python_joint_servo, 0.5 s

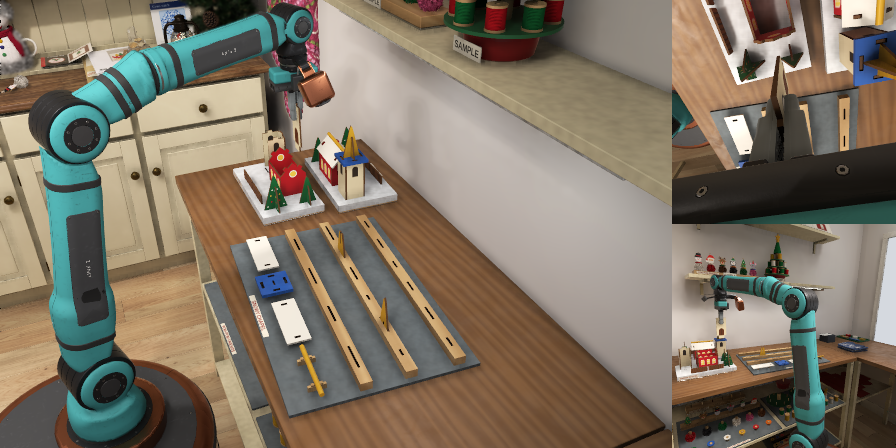R joints -4 4 82 0 94 111, 688 39 271, 0 0 -100, 96 -29 0, 3. Base. Camera -140 -1181 893, 51 66 -54, 78 -62 -2
arm.servo_j([-0.064, 0.062, 1.433, -0.005, 1.644, 1.930])
arm.gripper.move(0.003)
base.move(0.000, 0.000, 0.000)

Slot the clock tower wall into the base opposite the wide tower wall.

arm.servo_j([-0.266, 0.122, 1.343, -0.004, 1.672, 2.118])
arm.gripper.move(0.000)
